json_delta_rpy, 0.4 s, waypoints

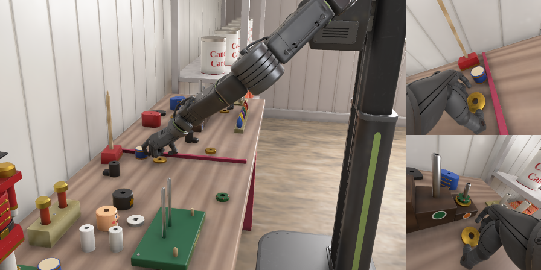R 416 -357 18, 25 21 -95, 64 -77 0, 33, tips 13 8 92, 13 71 93, 5 36 62, -8 34 56, -17 33 50. L 538 210 17, 11 -31 -94, -94 -34 0, 33, tips 13 -8 92, 13 -71 93, 6 -37 62, -8 -34 55, -18 -33 50. Base. Camera 196 1318 507, 17 -92 -34, -98 -19 1

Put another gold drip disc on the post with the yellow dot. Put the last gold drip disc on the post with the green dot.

{"right": {"position": {"x": 0.1, "y": -1.8, "z": -18.1}, "rotation": {"roll": -0.4, "pitch": -0.2, "yaw": -0.4}, "thumb": {"thumb_x": 0.1, "thumb_y": -0.1, "thumb_z": 0.0}, "index": {"index_x": 0.2, "index_y": -0.2, "index_z": -0.8}, "middle": {"middle_x": 0.0, "middle_y": 0.2, "middle_z": -0.5}, "little": {"little_x": 0.2, "little_y": 0.0, "little_z": 0.1}}, "left": {"position": {"x": -1.2, "y": 2.0, "z": -17.8}, "rotation": {"roll": 0.5, "pitch": 0.3, "yaw": 0.5}, "grip": 0.41, "thumb": {"thumb_x": 0.0, "thumb_y": 0.1, "thumb_z": 0.0}, "index": {"index_x": 0.2, "index_y": 0.1, "index_z": 0.6}, "middle": {"middle_x": 0.0, "middle_y": 0.0, "middle_z": 0.1}, "ring": {"ring_x": 0.0, "ring_y": -0.1, "ring_z": 0.0}, "little": {"little_x": 0.0, "little_y": -0.3, "little_z": -0.5}}}
